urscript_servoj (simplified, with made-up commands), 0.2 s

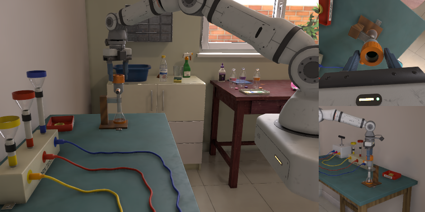R joints 34 57 49 0 74 -168, 658 -407 213, 0 0 -100, -73 -69 0, 59. Torso joints 545. Camera 420 706 398, 5 -96 -26, -100 -6 1
servoj([0.5973, 0.9977, 0.8474, 0.0002, 1.2971, -2.9255])
rq_move(119)
set_torso([0.545])

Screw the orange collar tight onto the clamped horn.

servoj([0.5968, 0.9990, 0.8456, -0.0002, 1.2979, -2.9261])
rq_move(165)
